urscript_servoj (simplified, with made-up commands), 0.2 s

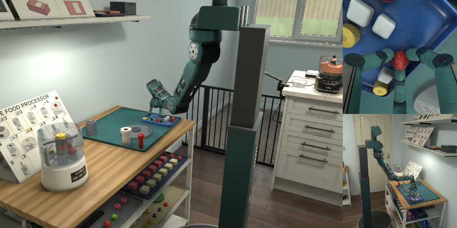R joints 37 27 77 -30 -78 -130, 440 -342 26, 0 0 -100, -4 100 0, 23, tips 0 -20 152, 17 10 152, -18 10 152. Torso joints 682. Base. Camera -258 1192 699, 35 -87 -35, -93 -38 2
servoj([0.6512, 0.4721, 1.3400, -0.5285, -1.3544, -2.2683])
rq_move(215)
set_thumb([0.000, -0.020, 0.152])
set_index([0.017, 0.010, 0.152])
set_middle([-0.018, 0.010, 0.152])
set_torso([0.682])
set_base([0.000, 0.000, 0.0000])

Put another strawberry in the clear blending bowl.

servoj([0.6506, 0.4712, 1.3526, -0.5275, -1.3647, -2.2737])
rq_move(242)
set_thumb([0.000, -0.010, 0.147])
set_index([0.003, 0.002, 0.145])
set_middle([-0.004, 0.002, 0.145])
set_base([0.000, 0.000, -0.0001])
